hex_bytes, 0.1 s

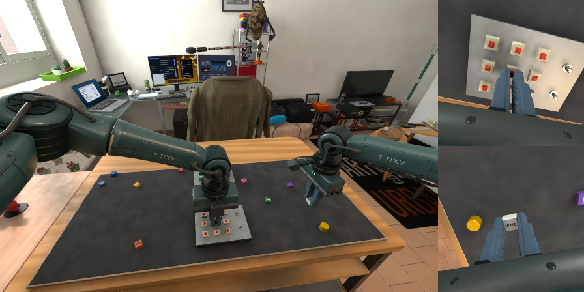R 283 430 378, 0 100 0, -21 0 98, 18. L -10 449 315, -1 100 0, 99 1 14, 5. Base. Camera 496, 0 53 85, 100 0 0

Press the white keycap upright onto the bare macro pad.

7FD8027F6800800800FFF8007FF7D3800800800FFA800800800
